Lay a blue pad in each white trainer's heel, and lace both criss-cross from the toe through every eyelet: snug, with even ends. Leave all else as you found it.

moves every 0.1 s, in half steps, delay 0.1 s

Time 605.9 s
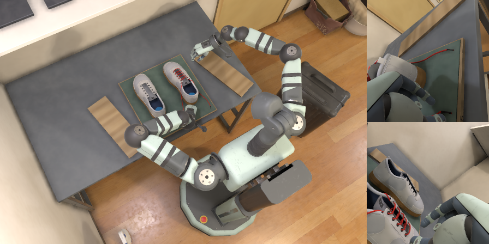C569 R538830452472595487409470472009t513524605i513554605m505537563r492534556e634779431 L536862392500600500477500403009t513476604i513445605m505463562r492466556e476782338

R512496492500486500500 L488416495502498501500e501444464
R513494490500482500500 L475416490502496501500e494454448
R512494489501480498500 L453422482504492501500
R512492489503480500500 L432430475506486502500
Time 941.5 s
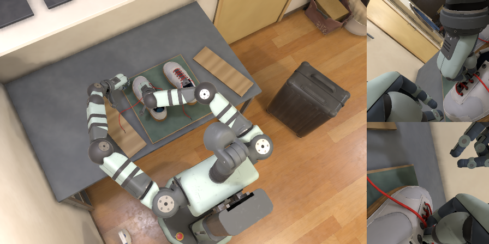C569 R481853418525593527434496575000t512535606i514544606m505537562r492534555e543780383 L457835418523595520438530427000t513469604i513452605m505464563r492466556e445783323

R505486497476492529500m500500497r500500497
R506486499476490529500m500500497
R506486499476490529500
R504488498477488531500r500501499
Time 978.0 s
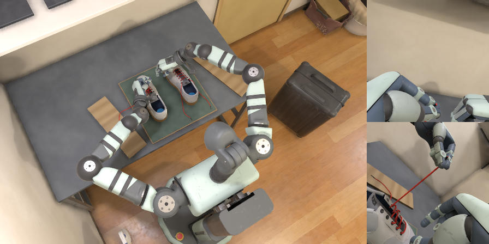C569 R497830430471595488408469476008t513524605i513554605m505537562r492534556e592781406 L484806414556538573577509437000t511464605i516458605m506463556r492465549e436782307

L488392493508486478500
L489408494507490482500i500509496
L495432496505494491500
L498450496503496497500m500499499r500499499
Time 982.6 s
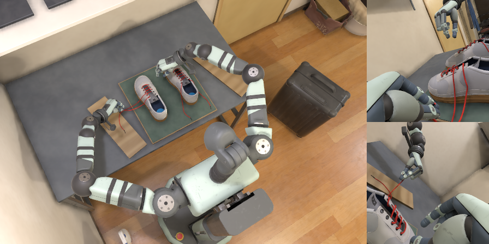C569 R497830430471595489408469476008t513524605i513554605m505537562r492534556e592781406 L453845393552583519481533407000t510464605i514458605m506462554r492464548e431790295

L503524471498528527500e504488514
L504526473498530527500
L509528474500530526500
L510528475498528527500
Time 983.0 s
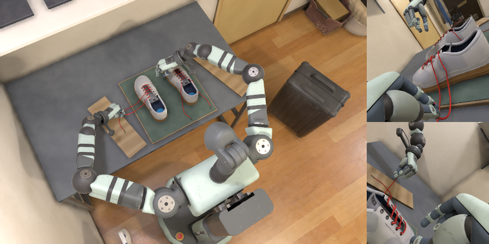C569 R497830430471595489408469476008t513524605i513554605m505537562r492534556e592781406 L452852388538592509457527414000t510464605i514458605m506462554r492464548e432787297

L513532475498528527500
L513532477498528527500
L518534478498528527500
L521534481498528527500
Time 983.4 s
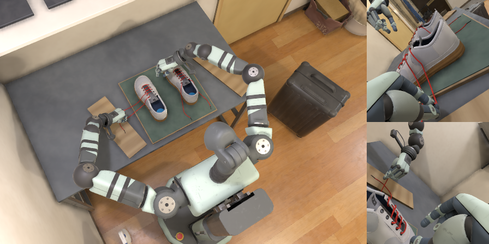C569 R497830430471595489408469476008t513524605i513554605m505537562r492534556e592781406 L454858383523597504439518423000t510464605i514458605m506462554r492464548e434783301

L522534482498528524500
L521532484499526523500
L516526487500520518500
L510516490500512513500
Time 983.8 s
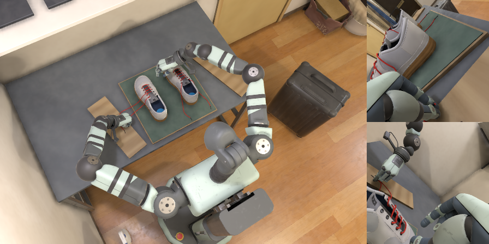C569 R497830430471595488408469476008t513524605i513554605m505537562r492534556e592781406 L458866379504600500422503438000t510464605i514458605m506462554r492464548e437779307

hold
L503502497499502502500
hold
hold
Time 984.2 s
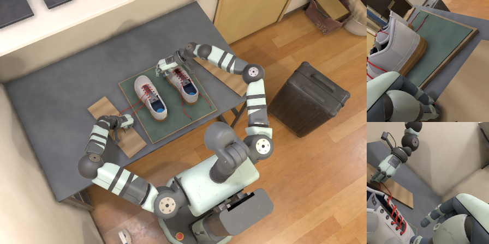C569 R497830430471595489408469476008t513524605i513554605m505537562r492534556e592781406 L458868379500600500419500441000t510464605i514458605m506462554r492464548e438778309

hold
Lt503494498i501505498m500500502r500501502
L501502498t503502499i500497500m500501504r500502505
Lt503508499i499492500m500501507r500502507
Lt503509499i499491500m500500505
L503502497t503509500m500500504
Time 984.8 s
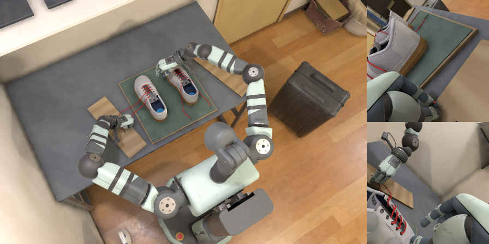C569 R497830430471595489408469476008t513524605i513554605m505537562r492534556e592781406 L458868379500600500419500441000t510465604i514455605m506463558r492466552e438778309

Lt502507500
Lt502506500i499495501
Lt501502500
Lt500495499i500501500m500500499r500500499
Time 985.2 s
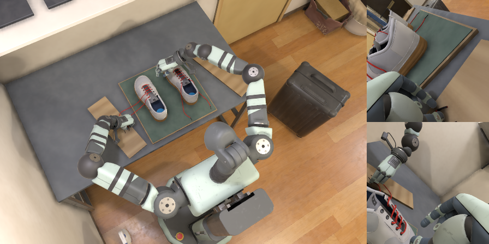C569 R497830430471595489408469476008t513524605i513554605m505537562r492534556e592781406 L458868379500600500419500441004t513473604i514451604m506463562r492466555e438778309

L501500498t500491499i501504499m500500497r500500497
L501494498
L500486497m500500497
L494472495i500501500m500500497r500500498
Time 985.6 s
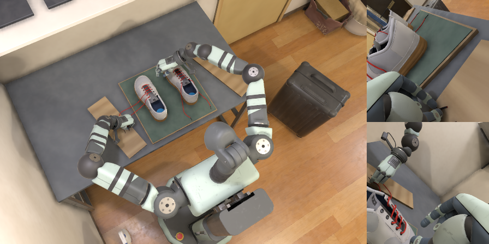C569 R497830430471595489408469476008t513524605i513554605m505537562r492534556e592781406 L458868379500600500419500441000t514468603i514453604m506463560r492466553e438778309

L488466490t499506502i499495502m500500502r500500503
L486470491m500500502
L488480493m499499503
L494490495m500500502
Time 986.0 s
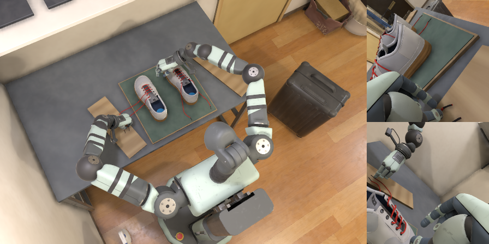C569 R497830430471595489408469476008t513524605i513554605m505537562r492534556e592781406 L456862377500600500419500441000t513470604i514451605m506463560r492466554e438775306

L498496496
hold
Lm500500501
hold
Lt500504500i499494501
Lt499515502i498482502
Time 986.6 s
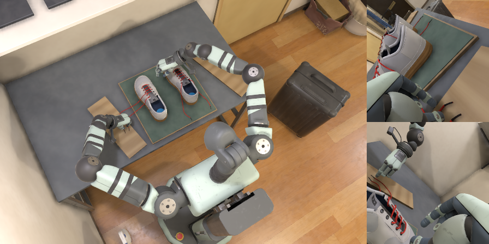C569 R497830430471595489408469476008t513524605i513554605m505537562r492534556e592781406 L455861377500600500419500441003t513472605i513449605m506463562r492466555e438774305

Lt500527501i499470500
Lt500531499i499470498
Li501482498
Lt500514497i501489497
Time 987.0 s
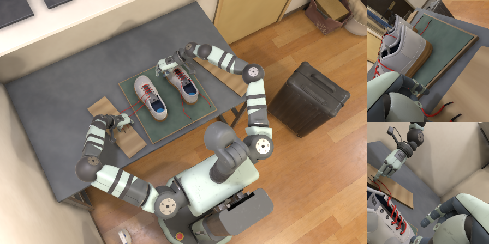C569 R497830430471595489408469476008t513524605i513554605m505537562r492534556e592781406 L455861377500600500419500441047t512500606i512418606m506463562r492466555e438774305

Lt500507498
hold
Li500497499
hold
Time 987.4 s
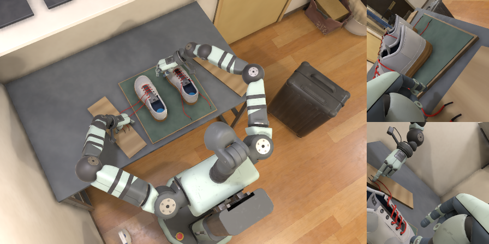C569 R497830430471595489408469476008t513524605i513554605m505537562r492534556e592781406 L455861377500600500419500441058t512510603i513414605m506463562r492466555e438774305

Lt500501500
hold
hold
Lt500499500i500501500
Lt500496501i500504501
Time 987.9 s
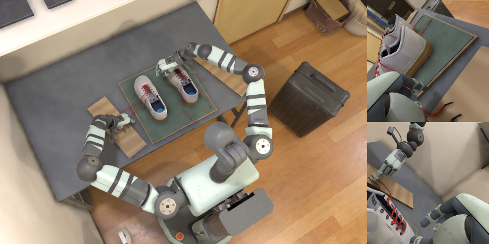C569 R497830430471595489408469476008t513524605i513554605m505537562r492534556e592781406 L455861377500600500419500441061t512511603i513412604m506463562r492466555e438774305

L500500497500502500500t500492501i500507499
L498500499500504500500t500490498i500508494
L497500497500506500500t500489494i500509490
L498498496500506500500i500508487
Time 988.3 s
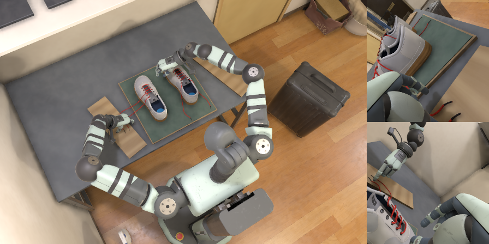C569 R497830430471595489408469476008t513524605i513554605m505537562r492534556e592781406 L455861377500600500418500442047t512503603i513424603m505463562r492466555e438774305

L498498496500506500500i501508491
L498498496502508501500i501509495
L497500497502508501500t500509496i501510498
L497500497500508500500t499514500i501510500
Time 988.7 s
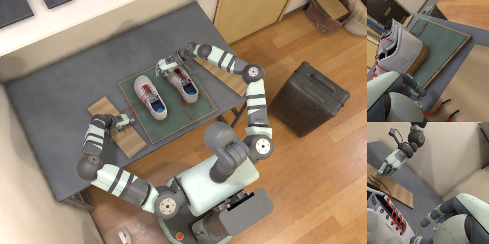C569 R497830430471595489408469476008t513524605i513554605m505537562r492534556e592781406 L454861376500600500415500447032t513493602i514435592m506463562r492466555e438774306

L498500496500508500500i500503500
L498500496500506500500t500496500i500500499m500500499r500500499
L500498497500504500500t500495496i500501500m500501500r500500501
L500500497500504500500t500494493i501505500
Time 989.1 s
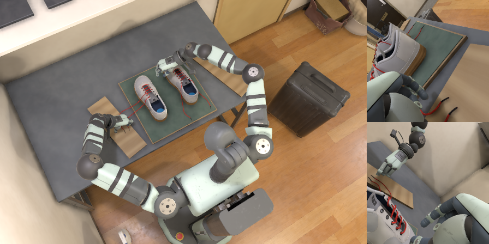C569 R497830430471595489408469476008t513524605i513554605m505537562r492534556e592781406 L453861376500600500413500451037t513501605i514440591m506463562r492466555e438774307

Lt499495491i500504501r500500501
L500500497500502500500t499493489i500503500
Lt500490492
Lt501490495i500501500
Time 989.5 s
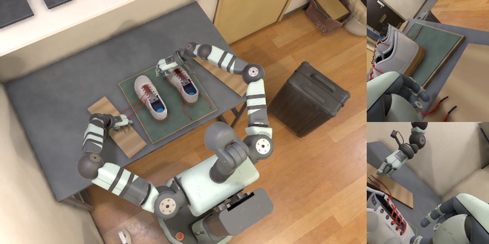C569 R497830430471595489408469476008t513524605i513554605m505537562r492534556e592781406 L453862376500600500412500453026t512492593i514444592m506464562r492466556e439774308

Lt501490498
Lt502489499
Lt500496500i500502499
Li501504499m500500498r500500498
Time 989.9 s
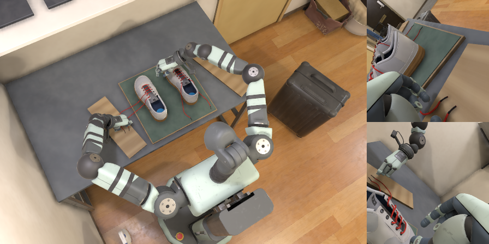C569 R497830430471595489408469476008t513524605i513554605m505537562r492534556e592781406 L453862376500600500412500453013t514480590i514445592m506464562r492466556e439774308

Lt500501500i500500501m500499500r500500499
Lt501497500i500500501
L501504498500504500500t501495500r500500501
L503514497500508500500
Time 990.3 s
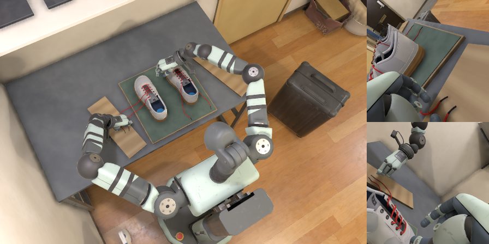C569 R497830430471595489408469476008t513524605i513554605m505537562r492534556e592781406 L453862376500600500412500453011t514479591i515446592m506463562r492466555e439774308

L504526495500516500500t500499499i500502499
L504534495500520500500t500499500i500500499
L504534498500518500500t500499500
L503530497500510500500i500499500
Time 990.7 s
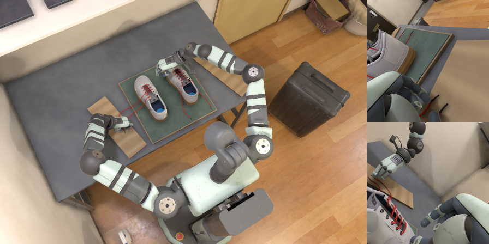C569 R497830430471595489408469476008t513524605i513554605m505537562r492534556e592781406 L453867375500600500407500463008t514476590i515447591m506463562r492466556e440777311

L503522497
L501516498
L501510498
hold
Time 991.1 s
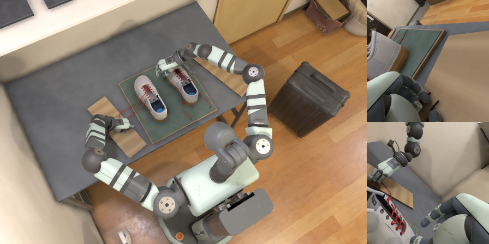C569 R497830430471595489408469476008t513524605i513554605m505537562r492534556e592781406 L454871375501600500406501466008t515475590i515447591m506463562r492466556e440780314

hold
Li499499502
Lt500499501i500500502
Lt500496500i500504501
hold
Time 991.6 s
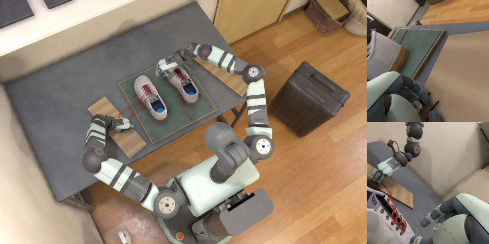C569 R497830430471595489408469476008t513524605i513554605m505537562r492534556e592781406 L454871375501600500406501466008t515475590i515447591m506463562r492466556e440780314

Lt500496500i500504501
L497506497499500502500i500504501
Li500504501
Lt500498500i500504501
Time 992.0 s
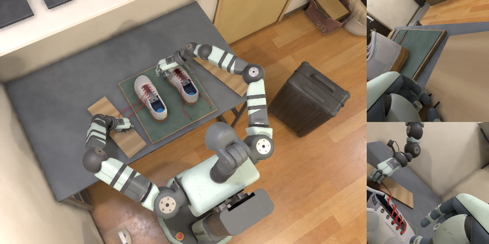C569 R497830430471595489408469476008t513524605i513554605m505537562r492534556e592781406 L454871376501600500406501466002t515471590i515450591m506463562r492466556e440780314

Lt500497500i501504500
Lt500496500i501505500
hold
R500498497 Lt500496500i500504500
Li500504500
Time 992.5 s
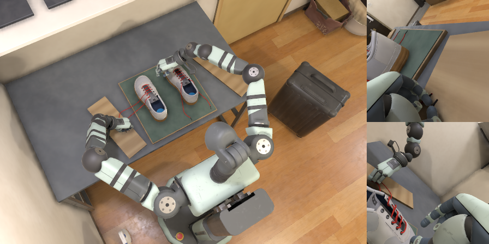C569 R497830430471595488408469476008t513524605i513554605m505537562r492534556e592781406 L454871376501600500406501466000t515468590i516453591m506463562r492466556e440780315

Lt500496500i500504500
Lt500496500i501504500
Lt500496500
Lt500496500i501505500
Lt500499499i500501500
Lt500497497i500504498r500500499
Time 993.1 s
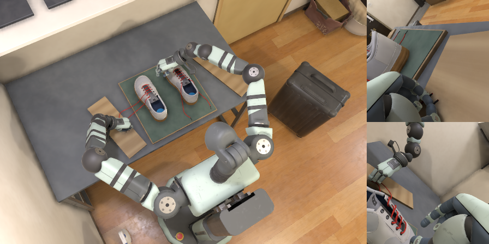C569 R497830430471595489408469476008t513524605i513554605m505537562r492534556e592781406 L454871376500600500406500466000t515464592i516454592m506463562r492466556e440780314

Lt501494496i501506497m500500497r500500498
Lt501492495i501508496r500500497
Lt501492496
Lm500500497r500500498
